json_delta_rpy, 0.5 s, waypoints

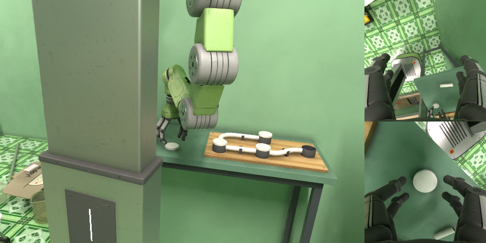R 371 -5 47, 0 -1 -100, -75 66 0, 68, tips 18 -42 146, 18 42 146, -18 42 147, -18 -42 147. L 375 483 225, 0 0 -100, 98 -20 0, 126, tips 18 74 147, 18 -74 147, -18 -74 147, -18 74 147. Base. Camera -664 -373 512, 90 29 -34, 32 -95 5

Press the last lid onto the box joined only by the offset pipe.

{"right": {"position": {"x": 0.5, "y": -0.9, "z": -32.2}, "rotation": {"roll": 0.5, "pitch": -0.5, "yaw": 0.0}, "grip": 0.40, "thumb": {"thumb_x": 0.0, "thumb_y": 9.7, "thumb_z": 0.0}, "index": {"index_x": 0.0, "index_y": -9.4, "index_z": 0.0}, "middle": {"middle_x": 0.0, "middle_y": -9.4, "middle_z": 0.0}, "ring": {"ring_x": 0.0, "ring_y": 9.4, "ring_z": 0.0}}, "left": {"position": {"x": 0.6, "y": -0.5, "z": 0.0}}, "base": {"forward": 0.2, "left": -0.4, "turn_left": 0.0}}
